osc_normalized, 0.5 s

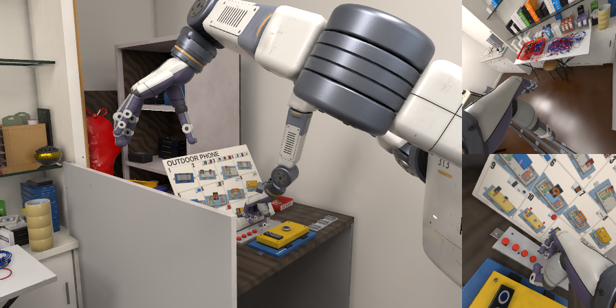R 402 -614 845, 0 1 -100, 72 -69 -1, 13, tips 17 26 106, 18 65 108, 7 44 74, -10 40 66, -22 39 59. L 619 -93 1224, 0 0 -100, -100 0 0, 96, tips 15 12 123, 21 -106 124, 4 -106 125, -13 -107 122, -28 -104 102. Base. Camera 498 531 1311, -1 -98 -18, -100 1 -1

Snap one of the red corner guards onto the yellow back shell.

[0.017, -0.008, -0.103, -0.003, 0.004, 0.000, 0.74, 0.000, 0.006, 0.000, -0.006, 0.012, 0.001, 0.000, 0.000, 0.000, 0.000, -0.001, 0.007, 0.000, 0.000, 0.000, 0.000, 0.000, 0.000, 0.000, 0.000, 0.000, -1.00, 0.000, 0.000, 0.000, 0.000, 0.000, 0.000, 0.000, 0.000, 0.000, 0.000, 0.000, 0.000, 0.000, 0.000, 0.000, 0.000, 0.000, 0.000]
